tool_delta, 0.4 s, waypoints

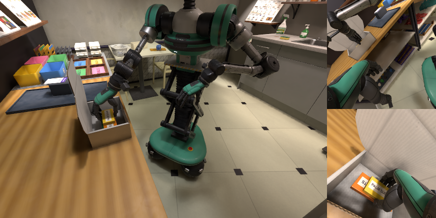R -252 415 549, -1 100 2, -92 0 -40, 46, tips 15 16 124, 21 76 125, 3 76 126, -12 76 121, -27 73 109. L 131 423 669, 0 100 -1, 100 0 7, 73, tips 15 -3 125, 21 -90 126, 4 -90 126, -13 -91 122, -27 -92 108. Base. Camera 1291, 0 57 82, 100 0 0

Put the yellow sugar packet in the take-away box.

R499501500500500500486t500502499i500498499m500498499r500498500l500500500 L500500500t500500500i500500500m500500500r500500500l500500500
